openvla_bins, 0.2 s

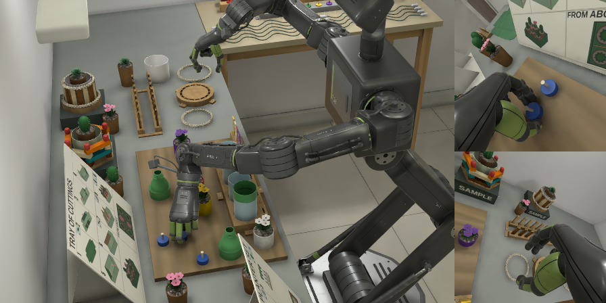R -61 -267 2137, 4 81 59, -97 -10 21, 46, tips 15 16 124, 24 77 126, 6 77 125, -10 40 66, -21 39 60. L -127 226 1849, 4 81 59, 18 -58 79, 32, tips 15 -23 124, 23 -70 125, 6 -71 125, -10 -40 66, -21 -39 60. Base. Camera 1301, -4 -81 -59

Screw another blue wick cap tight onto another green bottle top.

128 128 128 128 128 128 123 128 128 128 128 128 128 128 128 128 128 128 128 128 128 128 128 128 128 128 128 128 67 128 127 128 128 131 128 128 130 128 128 128 128 128 128 128 128 128 128
